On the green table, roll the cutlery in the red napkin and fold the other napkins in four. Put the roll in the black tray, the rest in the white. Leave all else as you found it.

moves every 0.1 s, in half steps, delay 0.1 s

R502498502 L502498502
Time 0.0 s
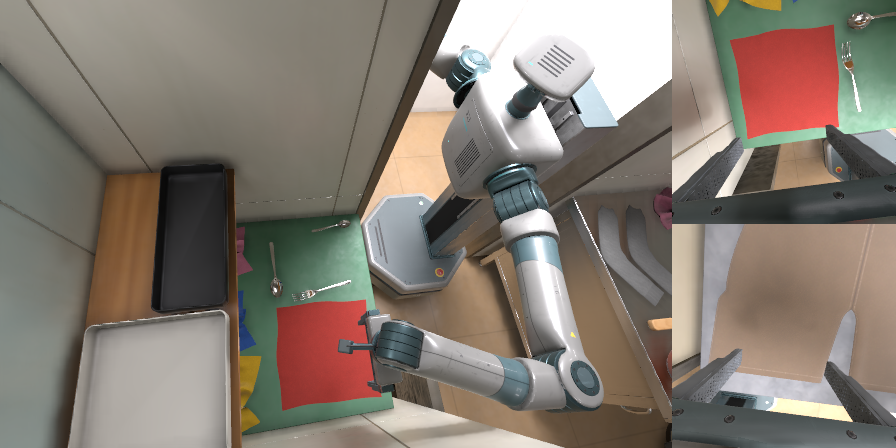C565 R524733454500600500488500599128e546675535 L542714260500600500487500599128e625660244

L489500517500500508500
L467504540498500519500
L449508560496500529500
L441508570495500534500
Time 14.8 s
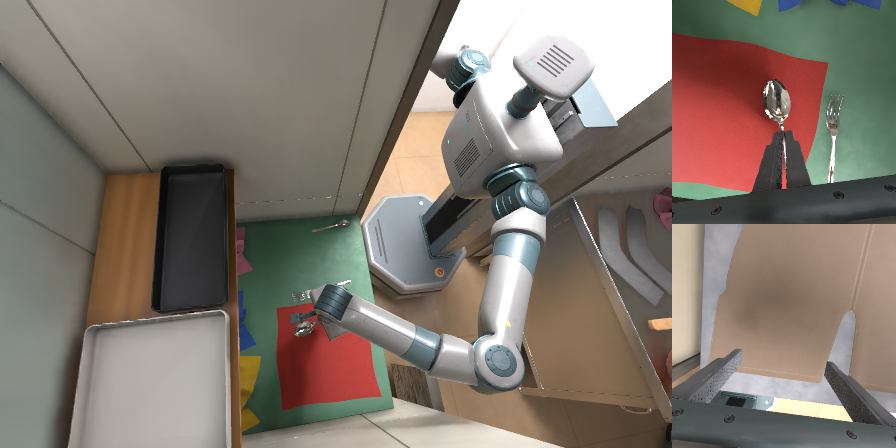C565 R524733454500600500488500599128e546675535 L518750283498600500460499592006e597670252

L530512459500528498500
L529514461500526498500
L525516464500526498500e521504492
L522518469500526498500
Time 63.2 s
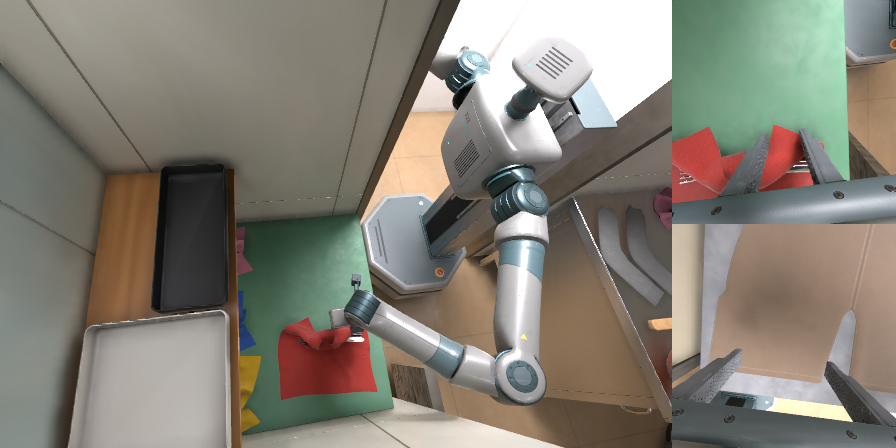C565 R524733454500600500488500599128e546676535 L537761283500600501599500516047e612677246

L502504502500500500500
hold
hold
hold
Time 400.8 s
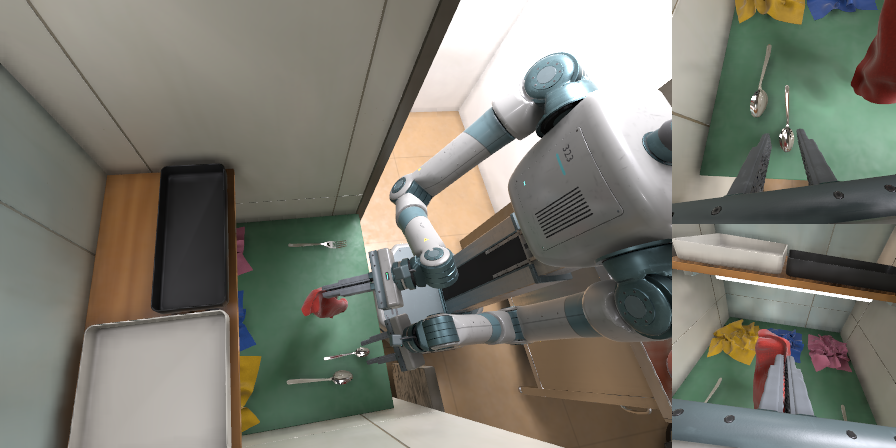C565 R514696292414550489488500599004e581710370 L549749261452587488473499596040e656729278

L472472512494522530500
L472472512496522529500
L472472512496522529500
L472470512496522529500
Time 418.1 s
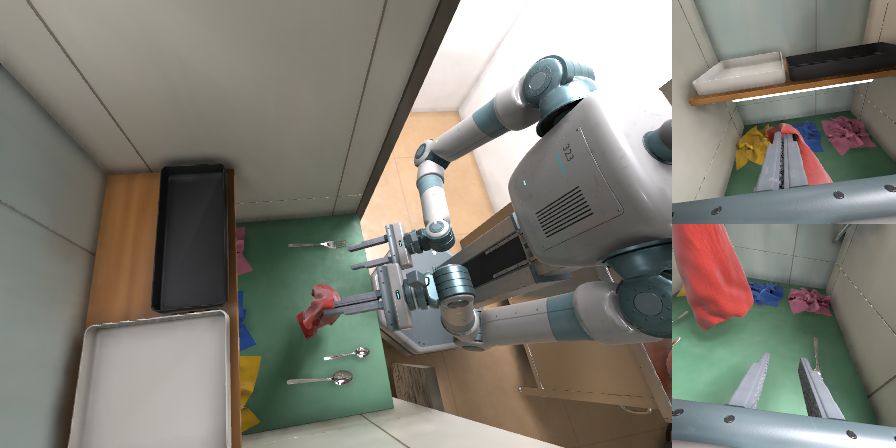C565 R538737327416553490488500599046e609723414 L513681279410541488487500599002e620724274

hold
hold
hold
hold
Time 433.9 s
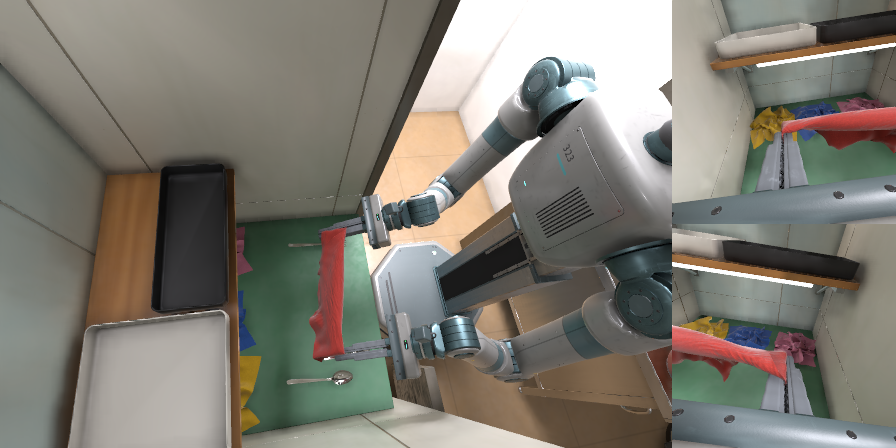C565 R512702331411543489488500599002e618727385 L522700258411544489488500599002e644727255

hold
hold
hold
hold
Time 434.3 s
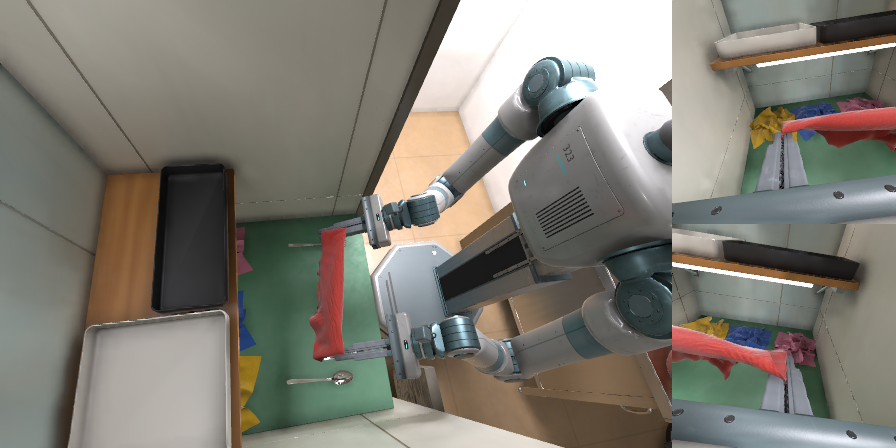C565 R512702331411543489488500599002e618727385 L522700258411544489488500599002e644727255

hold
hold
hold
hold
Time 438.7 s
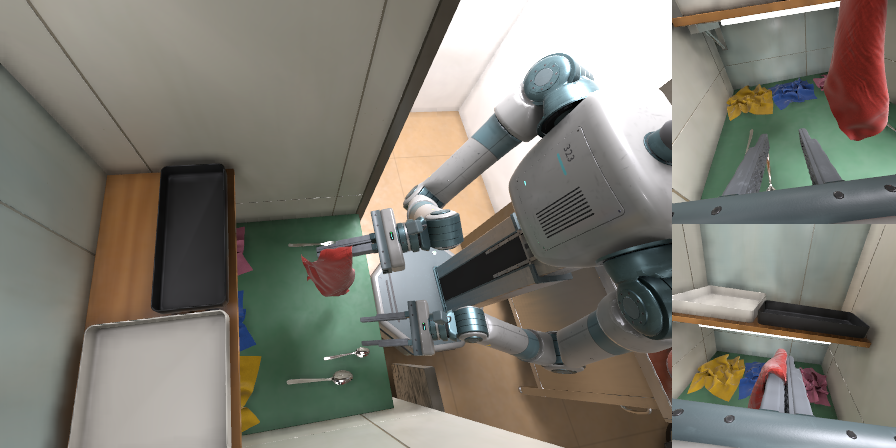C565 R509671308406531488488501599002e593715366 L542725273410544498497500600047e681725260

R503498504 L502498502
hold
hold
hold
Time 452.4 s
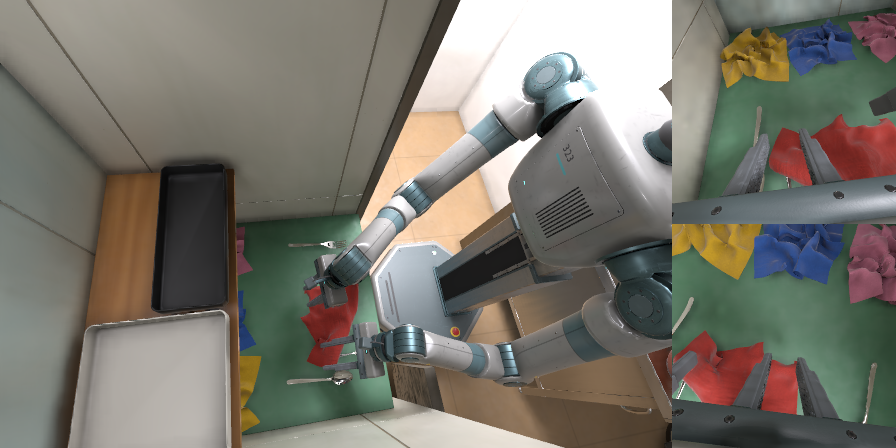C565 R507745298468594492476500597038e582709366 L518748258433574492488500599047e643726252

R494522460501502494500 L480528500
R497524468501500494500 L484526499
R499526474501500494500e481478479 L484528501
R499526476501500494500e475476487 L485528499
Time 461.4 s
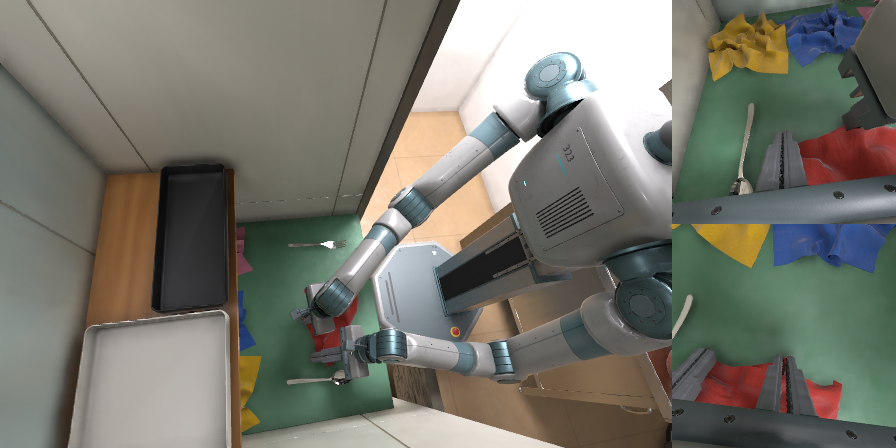C565 R505762285476597494477500597007e576700354 L512760258434574492488500599002e640726254

R503464505 L502468502499498504500
R504460507499504504500 L502462502499498504500
R506460507499504506500 L503460504499500504500
R506462507 L502462502499500504500
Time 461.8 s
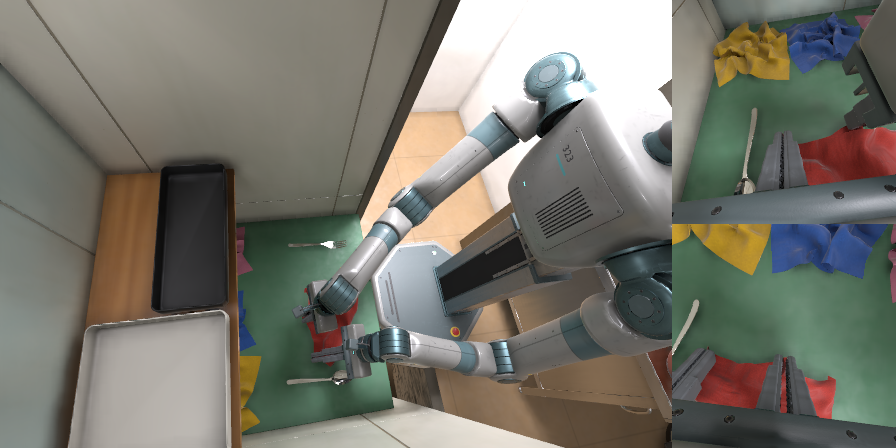C565 R505756286474596494479500598007e576701356 L512755258432573491487500599002e640727254

R506462507499502506500 L502462502499500504500
R504464507 L502464502
R503474505 L502474502498500502500
hold
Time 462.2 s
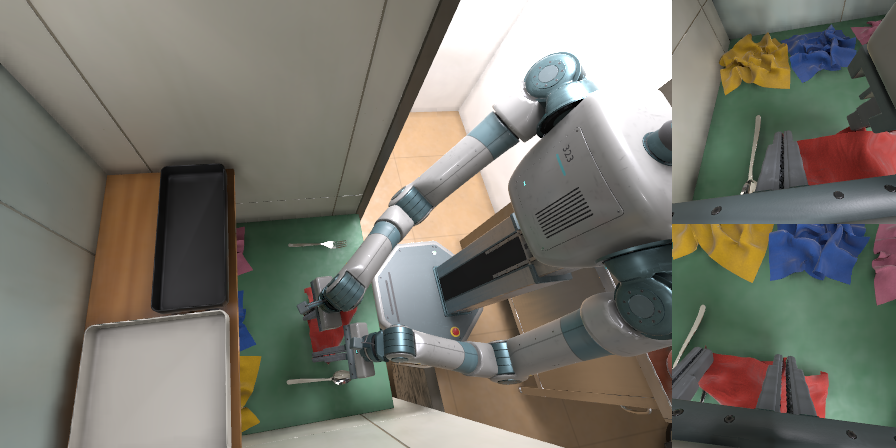C565 R506749287470595494480500598007e577702357 L512749258431571491487500599002e640726254

hold
hold
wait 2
R501498506500502502500
R502496510 L502496502
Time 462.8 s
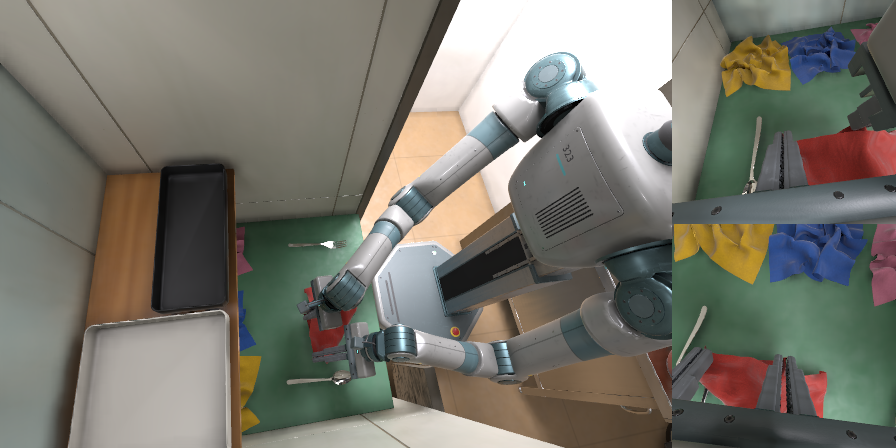C565 R505749287470595494480500598007e577702357 L512748258430571491487501599002e640726254

R503496514498502502500
R503494516 L504496501
R503496516498502502500 L504496501500500502500
R503496516 L504494501
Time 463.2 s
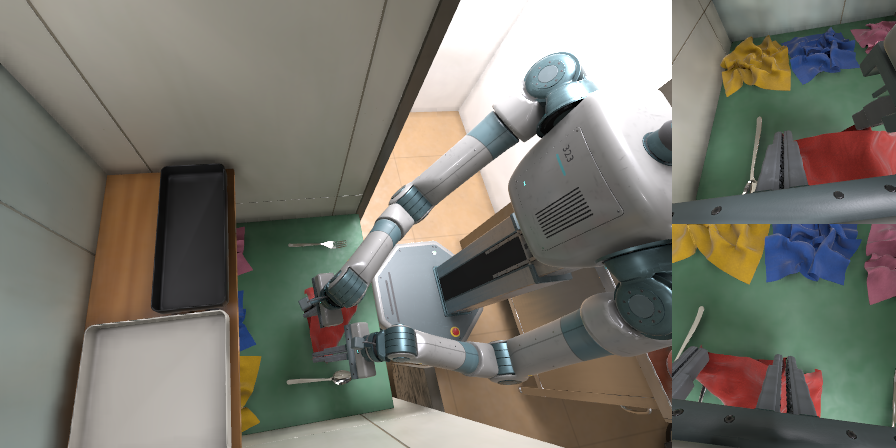C565 R506748289469595494481500598007e577703358 L513748258430571491487501599002e640726254

R503496516501502504500
R503496516
R503496516499500504500 L502496502
R503494516 L504496501
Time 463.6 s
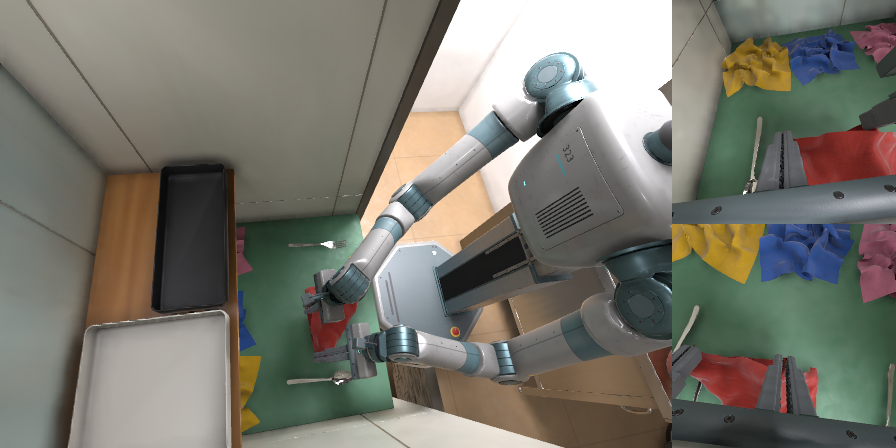C565 R506748292467594495482499598007e578705361 L513748258430570491487500599002e641726254

R503494516498502502500 L504494501
R501494516
R501496516500502502500 L502494502
R503496516501502504500 L502496502498500502500
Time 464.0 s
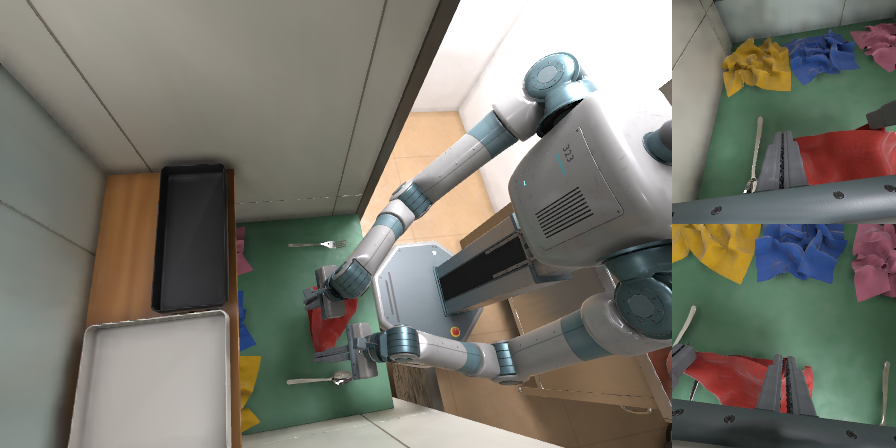C565 R506747294466594494483500599007e579706363 L513747257430570491487500599002e641726253

R505496515 L502494502
R505496515498502502500 L505496503
R503496516498500502500 L504494501
R501494516498500502500 L504496501
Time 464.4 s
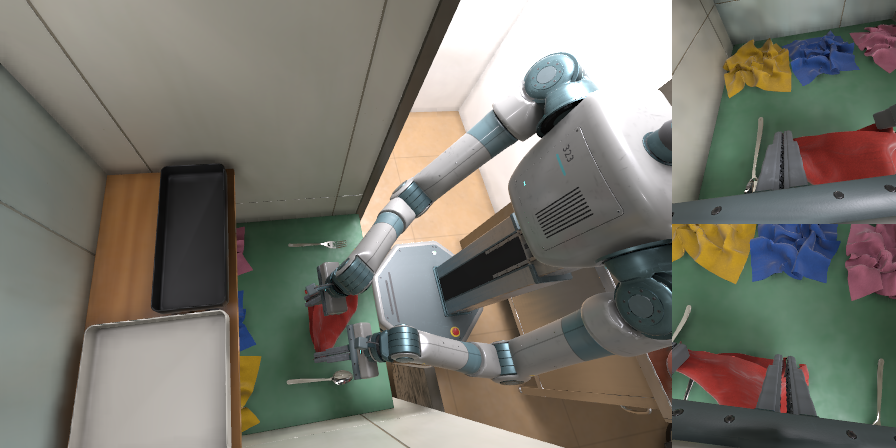C565 R507747296464593494484500599007e580708365 L514747257429570490487501599002e641727253

R501496516501502504500 L502494502
R503494516
R503496516498502502500 L502494502
R503496516498500502500 L504496501500500502500
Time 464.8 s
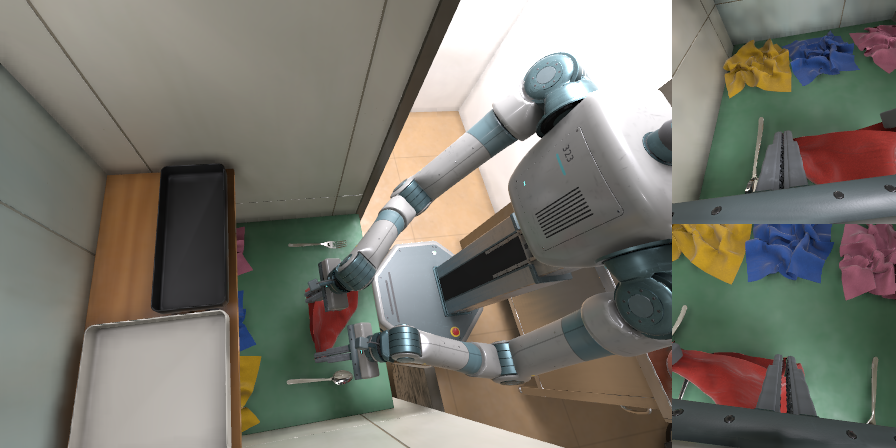C565 R507746299462592495485499599007e581709367 L514746257429570490487501599002e642727253

R503496516498500502500 L504496501
R503494516501502504500 L504496501
R503494516
R503496516498502502500 L504496501
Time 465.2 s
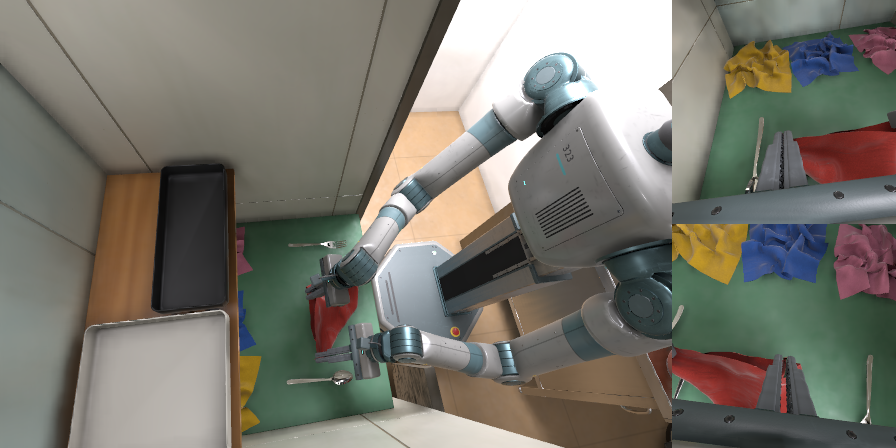C565 R507746302461592495485499599007e582710370 L514746257428569491487500599002e642727253

R503496514498502502500 L504496501
R503496516 L504494501
R503494514
R503494516498500502500 L502494502
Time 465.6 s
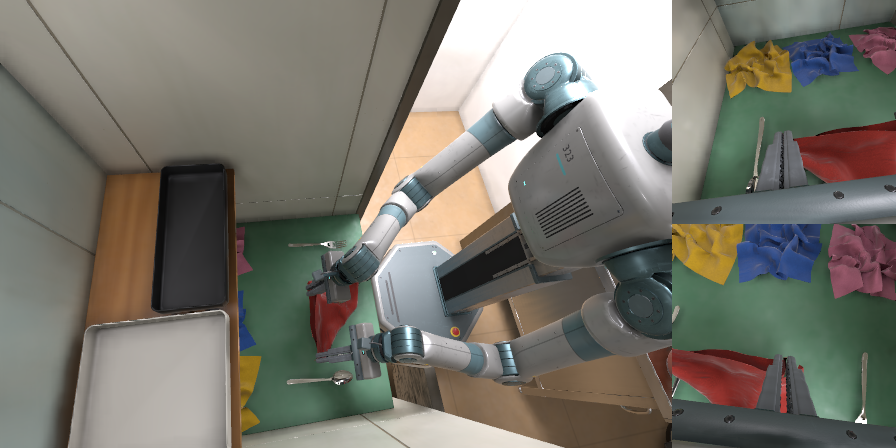C565 R507745304459591495486500599007e583711372 L515745257428569491487500599002e643727253

R503496516499500504500 L502496502498500502500
R503496516499502504500 L502494502
R503496516e497502515
R503494516500502502500 L504494501
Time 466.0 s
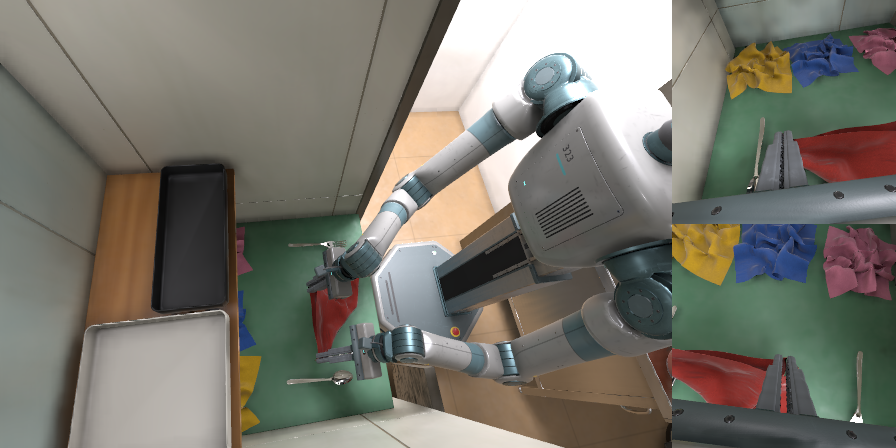C565 R508745306458590494487500599007e584713374 L515745257428568490487501599002e643727253

R501496512
hold
L502498502
hold
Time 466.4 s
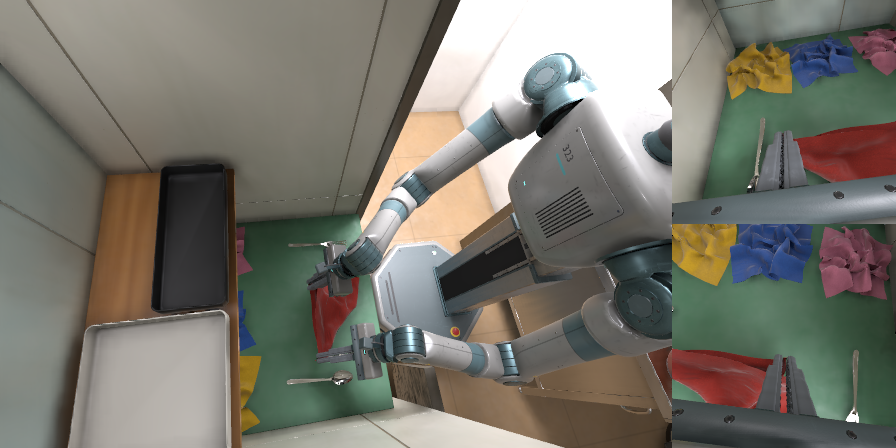C565 R508744308457590495487500599007e584713376 L515745257428568490487501599002e643727253

hold
hold
R503478505498500509500 L503478504499500504500
R502456508497500517500 L501456506500500508500
R502442512498500521500 L502440508498500511500
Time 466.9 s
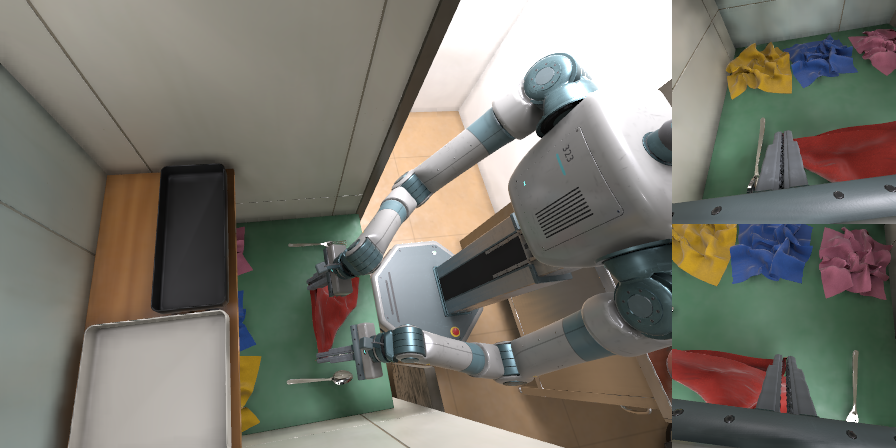C565 R508744308456590494487500599007e584713376 L515744257427568490487501599002e643727253

R502438512498500521500 L502436508498500511500
R502440512498500521500 L501438506498500511500
R502440510496500521500 L501438506498500511500
R502440510496500521500 L501438506498500511500
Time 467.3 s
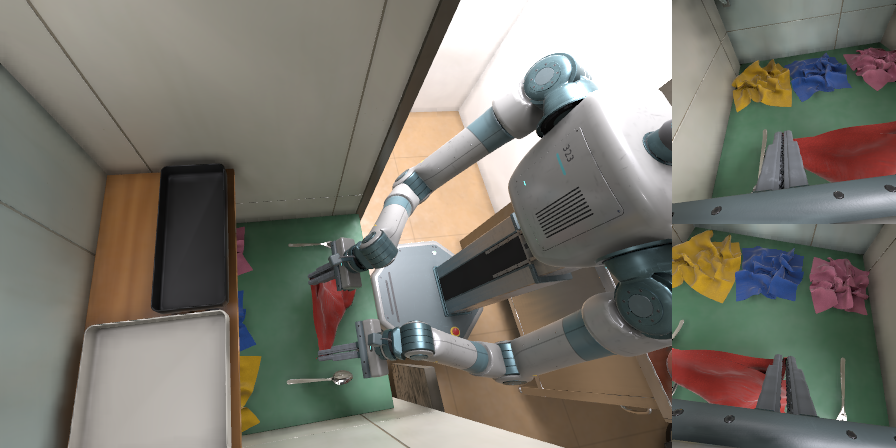C565 R508733310445583493487500599007e585714379 L515733258423563490487500599002e643727253

R502440510496502521500 L504438507498500511500
R502440510498502521500 L504438507498500511500
R502440510498500521500e493498516 L502438508498500511500
R502438510498500521500e490496519 L502438508498500511500
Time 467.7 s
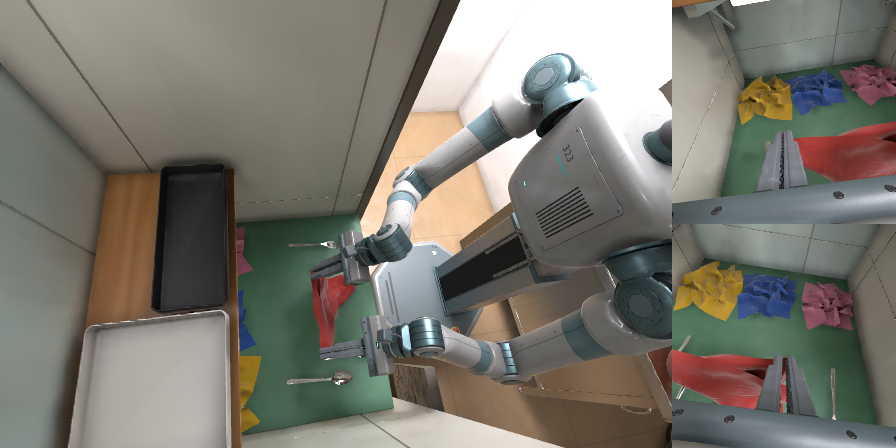C565 R508722311434575492488500599007e586715382 L515722259419558489487500599002e642727254

R502438512496500521500 L502438508498500511500
R502438510496500521500 L502438508498500511500
R502438510496500521500 L502438508498500511500
R502438510498500521500 L501438506498500511500
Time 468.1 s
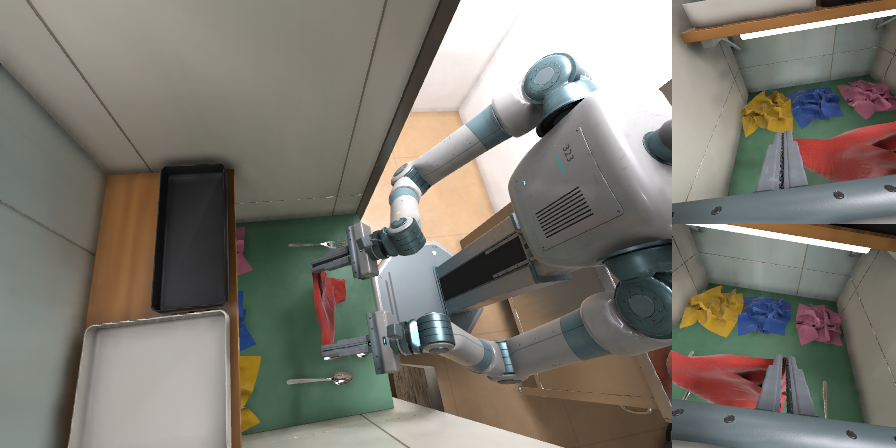C565 R508712313425565490487500599007e584715385 L515711260416552489487500599002e639726254

R504438511498500521500 L503438505499500513500
R504438511499500523500 L504438507499500513500
R504438511497500523500e489494515 L504438507498500511500
R504438511496500521500e486494513 L502438508498500511500
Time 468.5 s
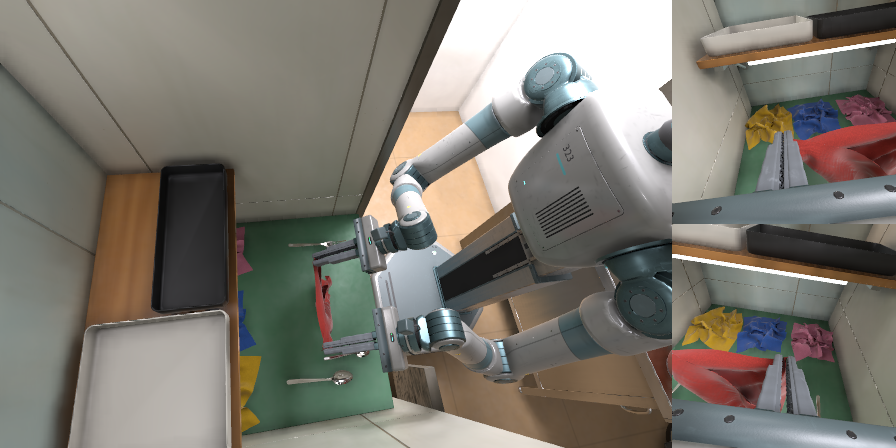C565 R509701314417555489487500599007e584714386 L516701261412546489487500599002e636726255

R502440510496500519500e486494511 L502442508500500510500
R502458508e491496506 L501460506
R503480504500502508500 L502478502
hold
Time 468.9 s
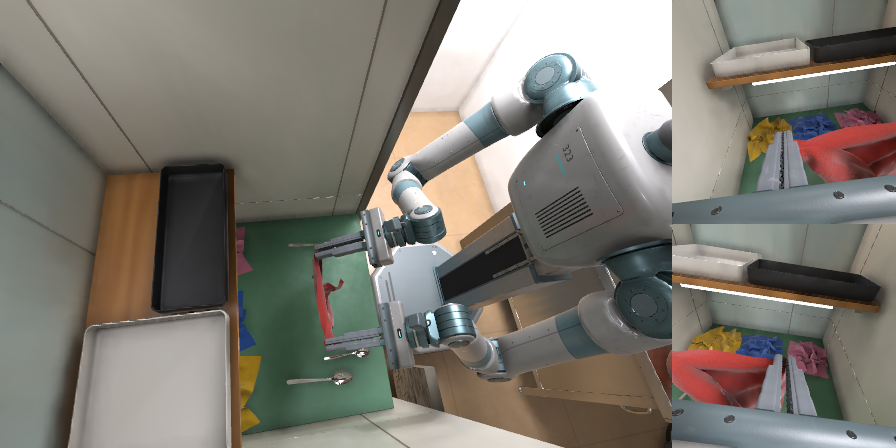C565 R509690316411545488487500599007e581713388 L516691262410541489487500599002e632726255

hold
R502498502500500500500 L502498502
L502498502498500500500
R501498504
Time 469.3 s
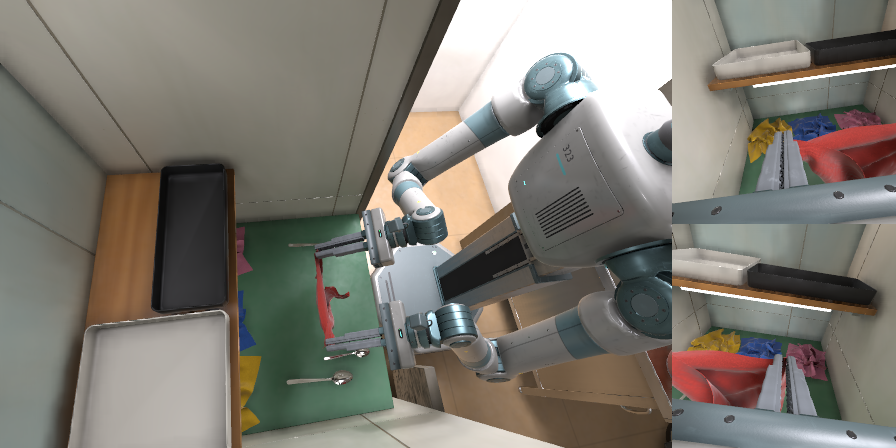C565 R509690315411543489488500599007e582713388 L516690262409541489487499599002e631725255

hold
hold
hold
hold
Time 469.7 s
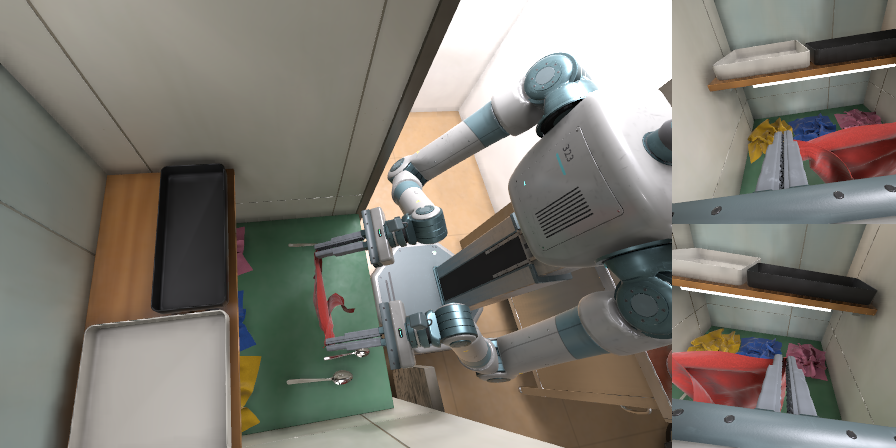C565 R509690316411543489488500599007e582713388 L516690262409541489487500599002e632725255

hold
hold
hold
hold
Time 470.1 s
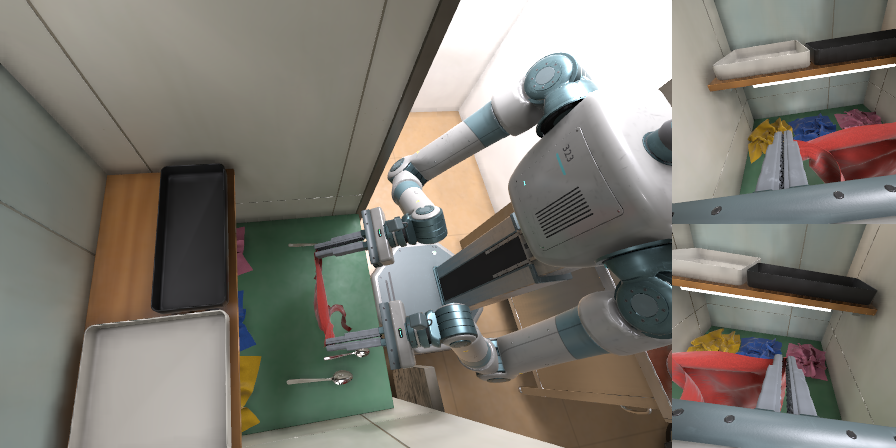C565 R509690316411543489488500599007e582713388 L516690262409541489487500599002e632725255

hold
hold
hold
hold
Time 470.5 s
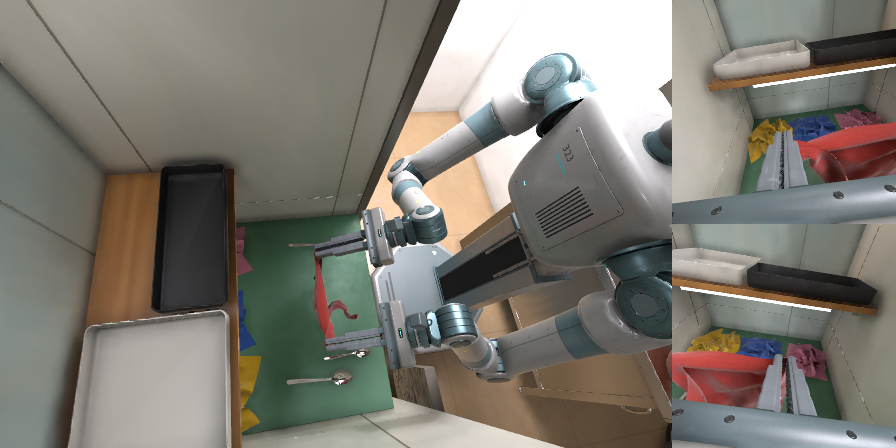C565 R509690316411543489488500599007e582713388 L516690262409541489487500599002e632725255

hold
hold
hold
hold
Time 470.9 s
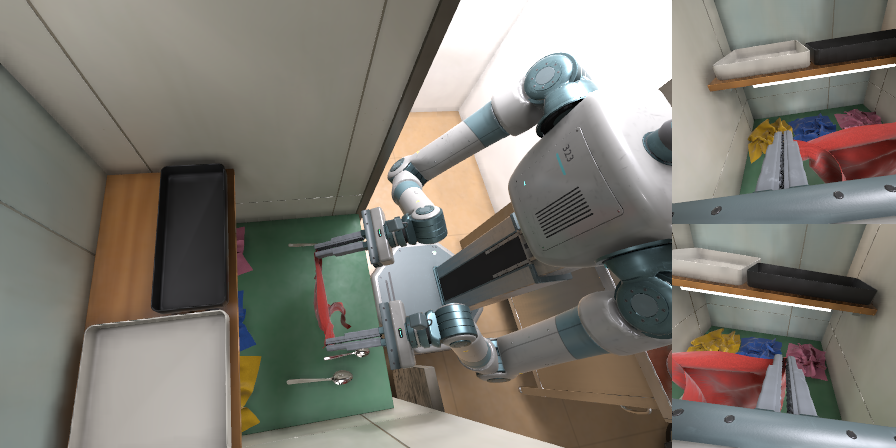C565 R509690316411543489488500599007e582713388 L516690262409541489487500599002e632725255

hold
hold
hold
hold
